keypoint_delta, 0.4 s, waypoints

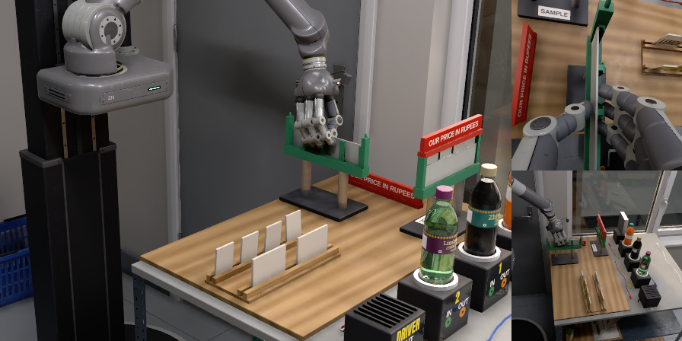R 179 675 1996, 13 92 -37, -70 -18 -69, 8, tips 0 -16 175, 30 8 177, 0 14 178, -30 6 176. Base. Camera 865, 0 36 93, 100 -1 0

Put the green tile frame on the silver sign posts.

R499501500595524593407475407t500428502i500610486m500566503r500612486 B500500500
